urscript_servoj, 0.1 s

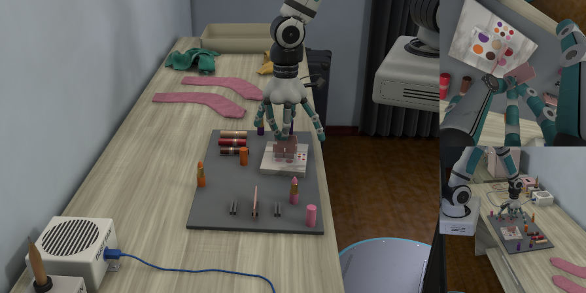R joints -41 22 129 10 27 -52, 355 283 898, -2 8 -100, 11 99 8, 0, tips 0 -7 146, 90 -29 145, 6 6 148, -5 6 149, -90 -29 145. Torso joints 704. Camera 0 1263 1435, 42 -77 -48, -89 -46 -3
servoj([-0.7155, 0.3798, 2.2557, 0.1716, 0.4734, -0.9006])
rq_move(255)
set_thumb([0.000, -0.007, 0.146])
set_index([0.090, -0.029, 0.145])
set_middle([0.006, 0.006, 0.148])
set_ring([-0.005, 0.006, 0.149])
set_little([-0.090, -0.029, 0.145])
set_torso([0.704])

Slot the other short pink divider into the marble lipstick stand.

servoj([-0.6176, 0.3510, 2.3019, 0.2136, 0.4619, -1.2737])
rq_move(251)
set_thumb([0.000, 0.007, 0.136])
set_index([0.089, -0.029, 0.145])
set_middle([-0.005, -0.007, 0.137])
set_ring([0.007, -0.011, 0.136])
set_little([-0.089, -0.029, 0.145])
